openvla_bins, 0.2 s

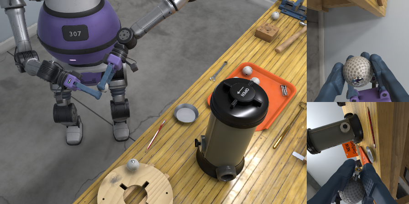R -214 -28 1242, 90 42 -4, -1 12 99, 10. L -192 -59 1247, -43 90 -12, 1 -13 -99, 38. Camera 1059, 2 -65 -76

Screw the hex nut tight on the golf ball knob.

128 128 128 129 128 129 52 128 128 128 128 128 128 1
